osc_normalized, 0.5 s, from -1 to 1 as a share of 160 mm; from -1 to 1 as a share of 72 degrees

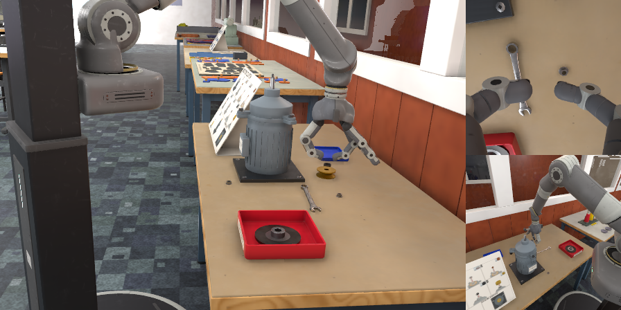R 600 -213 102, -1 1 -100, 77 -64 -1, 23, tips 0 -24 158, 30 123 159, 0 22 160, -30 125 157. Base. Camera -317 -1035 488, 55 77 -31, 82 -57 4

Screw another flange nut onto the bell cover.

[0.073, -0.280, -0.322, -0.001, 0.000, -0.203, 0.69, 0.000, 0.000, 0.000, 0.000, 0.000, 0.000, 0.000, 0.000, 0.000, 0.000, 0.000, 0.000, 0.000, 0.000, 0.000]
